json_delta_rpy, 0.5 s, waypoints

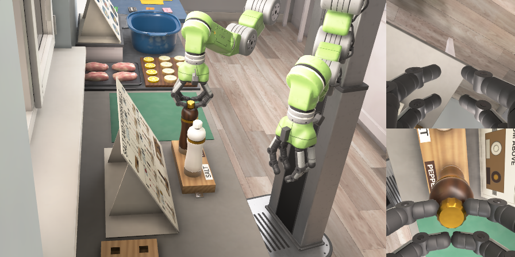R 465 69 194, 0 0 -100, 95 -31 0, 22, tips 18 -18 131, 18 20 132, -18 8 130, -18 -8 129. L 384 502 229, 0 0 -100, -26 97 0, 21, tips 18 18 147, 18 -18 147, -18 -18 146, -18 18 147. Base. Camera 993 1254 887, -36 -78 -51, -92 37 8

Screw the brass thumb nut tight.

{"right": {"position": {"x": 0.3, "y": -1.1, "z": -0.7}, "rotation": {"roll": 0.1, "pitch": -0.1, "yaw": -0.1}, "grip": 0.33, "thumb": {"thumb_x": 0.0, "thumb_y": -7.9, "thumb_z": -0.5}, "index": {"index_x": 0.0, "index_y": 9.4, "index_z": -0.9}, "middle": {"middle_x": 0.0, "middle_y": 17.6, "middle_z": 0.5}, "ring": {"ring_x": 0.0, "ring_y": -17.7, "ring_z": 0.8}}, "left": {"position": {"x": 0.1, "y": -0.1, "z": 0.0}, "thumb": {"thumb_x": 0.0, "thumb_y": -0.1, "thumb_z": 0.0}, "index": {"index_x": 0.0, "index_y": -0.4, "index_z": -0.7}, "middle": {"middle_x": 0.0, "middle_y": 0.6, "middle_z": 0.0}, "ring": {"ring_x": 0.0, "ring_y": -0.2, "ring_z": 0.0}}, "base": {"forward": 0.2, "left": 0.1, "turn_left": 0.0}}
